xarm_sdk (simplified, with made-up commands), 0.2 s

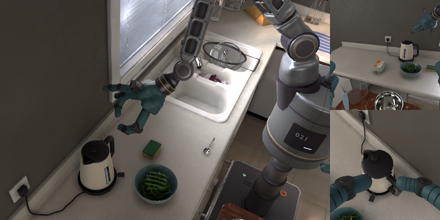R 606 -736 351, 53 -53 -66, -69 -73 3, 44, tips 0 -40 214, 37 163 207, 0 33 210, -37 163 207. L 609 95 478, 36 -93 -7, -93 -36 -5, 202, tips 0 120 232, 37 -117 234, 0 -117 234, -37 -117 234. Camera 1374 -237 1342, -66 -26 -70, -45 89 10
right.set_servo_cartesian([605.9, -736.2, 350.6, 177.4, -48.3, -41.4])
right.set_gripper_position(186)
right.move_thumb(0.0, -39.5, 214.0)
right.move_index(36.8, 162.5, 207.4)
right.move_middle(0.0, 32.9, 209.7)
right.move_ring(-36.8, 162.5, 207.4)
left.set_servo_cartesian([609.4, 95.3, 477.6, -146.7, -85.0, -102.1])
left.set_gripper_position(850)
left.move_thumb(0.0, 119.6, 231.8)
left.move_index(36.8, -116.9, 234.5)
left.move_middle(0.0, -116.9, 234.5)
left.move_ring(-36.8, -116.9, 234.5)

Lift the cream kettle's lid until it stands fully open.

right.set_servo_cartesian([638.4, -750.3, 326.0, 178.1, -52.0, -41.5])
right.set_gripper_position(185)
right.move_thumb(0.0, -37.5, 209.0)
right.move_index(36.9, 164.4, 206.2)
right.move_middle(0.0, 34.7, 210.0)
right.move_ring(-36.9, 164.4, 206.2)
left.set_servo_cartesian([609.4, 95.2, 477.6, -145.2, -85.1, -103.7])
